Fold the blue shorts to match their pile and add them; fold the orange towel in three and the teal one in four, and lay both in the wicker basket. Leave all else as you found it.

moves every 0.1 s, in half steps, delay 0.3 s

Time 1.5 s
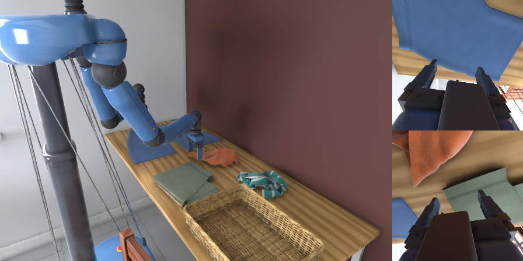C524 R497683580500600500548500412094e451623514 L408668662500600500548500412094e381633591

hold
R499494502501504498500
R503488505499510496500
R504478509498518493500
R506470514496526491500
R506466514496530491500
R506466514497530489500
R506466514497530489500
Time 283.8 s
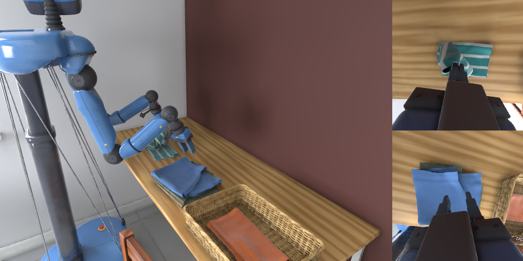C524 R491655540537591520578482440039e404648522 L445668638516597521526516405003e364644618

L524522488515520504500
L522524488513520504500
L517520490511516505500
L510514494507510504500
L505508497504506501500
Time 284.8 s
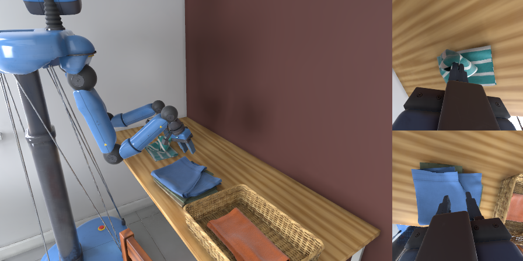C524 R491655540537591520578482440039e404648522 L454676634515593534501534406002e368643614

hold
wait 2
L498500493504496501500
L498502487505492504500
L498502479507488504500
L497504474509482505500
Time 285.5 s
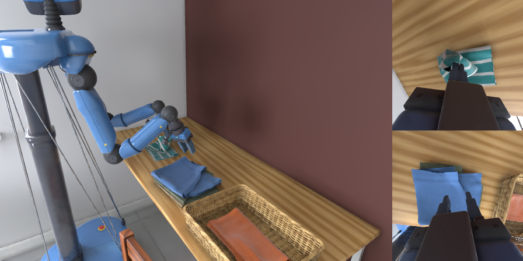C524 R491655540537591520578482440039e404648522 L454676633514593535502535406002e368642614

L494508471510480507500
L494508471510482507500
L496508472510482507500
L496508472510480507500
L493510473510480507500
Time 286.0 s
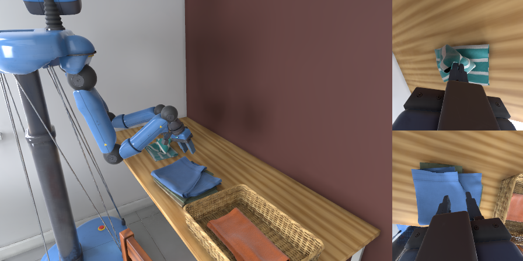C524 R491655540537591520578482440039e404648522 L453678626503590544515543411002e373640609

L493510473510482507500
L495512474510482509500
L495514474509480511500
L494516476509480511500
L494516476510482509500
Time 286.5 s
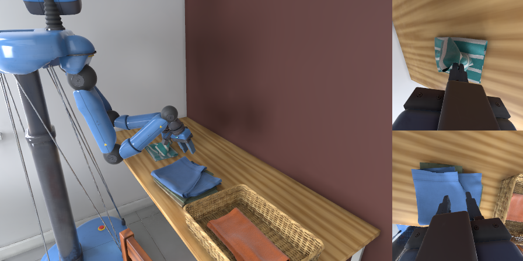C524 R491655540537591520578482440039e404648522 L451681619487584552527554420003e381635604

L494516476510482509500
L494516477510482509500
L495514482508486508500
L496510486505490505500
L498506493
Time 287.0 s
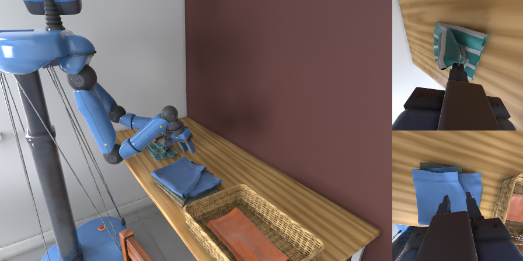C524 R491655540537591520578482440039e404648522 L450686612469576557535564432003e392625598

hold
L499498502500500500500
hold
hold
hold
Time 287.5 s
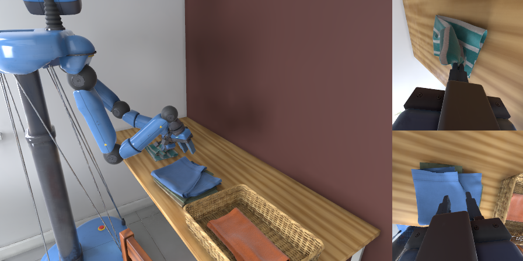C524 R491655540537591520578482440039e404648522 L449687610465574557536567435003e396620596

L501500498
hold
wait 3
L501498504
L505500512499500498500
L507502519497502497500
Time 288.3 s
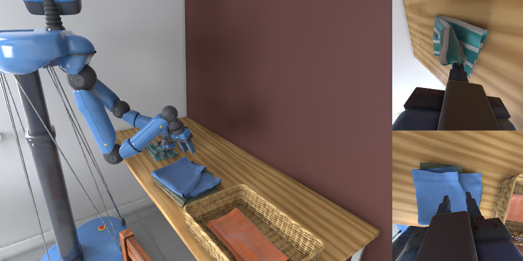C524 R491655540537591520578482440039e404648522 L449687610465574557536567435003e396620596

L508502523497502495500
L512504524497502495500
L512506522497502495500
L514506523495500495500
L513508520495500496500
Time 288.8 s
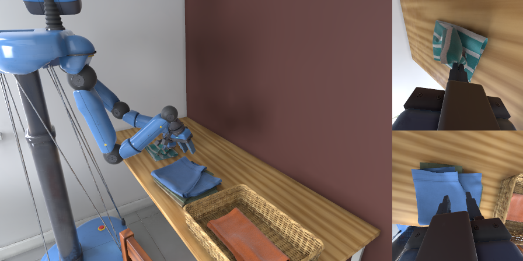C524 R491655540537591520578482440039e404648522 L452688615468577555537564432003e395622599

L513512518497500497500
L514514516497500497500
L513516514497500497500
L513518512497500497500
L509516511496500499500
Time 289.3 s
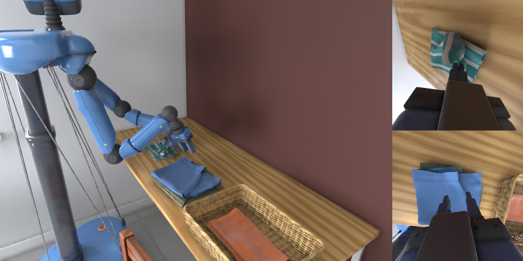C524 R491655540537591520578482440039e404648522 L455691621471580552539560430003e397620603

L507510506
L503506503499500498500
hold
hold
hold
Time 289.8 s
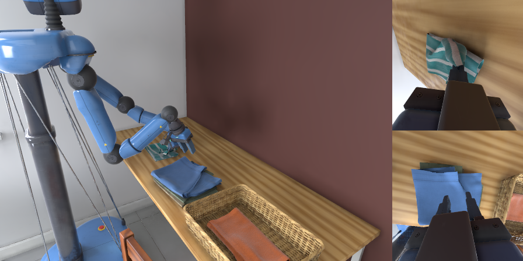C524 R491655540537591520578482440039e404648522 L458695623472582550540557428003e401616604

hold
hold
L498494493
L498490487496498499500
L497488481494494498500
L494486476494492500500
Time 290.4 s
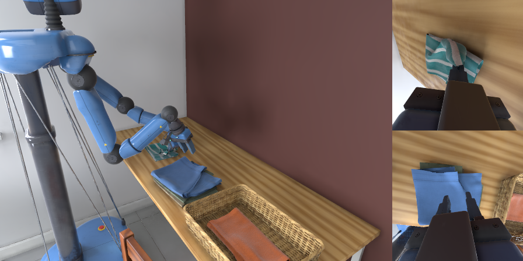C524 R491655540537591520578482440039e404648522 L458694622472582550540557428003e400617604

L496486472492492500500
L496488470492492498500
L494492469492492498500
L495498467490492497500
L495502465488492497500
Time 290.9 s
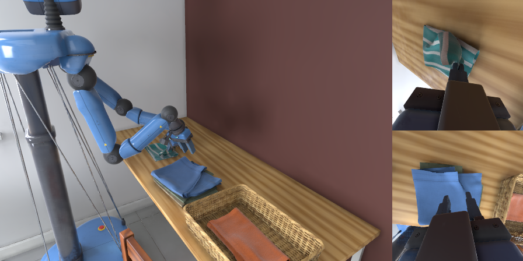C524 R491655540537591520578482440039e404648522 L457691615471585543545552427003e398619603

L497504466487492494500
L499506466487492494500
L499508468489492495500
L499508475490494497500
L499506483492496498500
